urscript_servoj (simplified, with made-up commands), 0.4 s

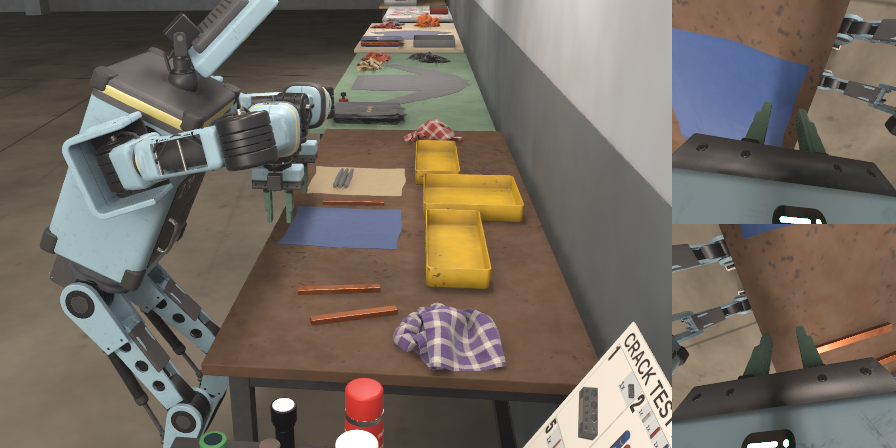R joints 134 29 -100 130 -78 79 8, 337 -84 130, 0 0 -100, 100 0 0, 34. L joints 112 34 -78 132 95 -100 9, 340 109 135, 1 0 -100, -100 0 -1, 35. Torso joints 416. Base. Camera 661 -1549 701, -12 92 -37, 99 13 -1
right: servoj([2.3384, 0.5042, -1.7449, 2.2639, -1.3599, 1.3842, 0.1444])
right: rq_move(176)
left: servoj([1.9621, 0.5892, -1.3531, 2.3057, 1.6536, -1.7404, 0.1488])
left: rq_move(175)
set_torso([0.416])
set_base([0.000, 0.000, 0.0000])

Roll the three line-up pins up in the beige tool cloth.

set_base([0.000, 0.053, 0.0014])
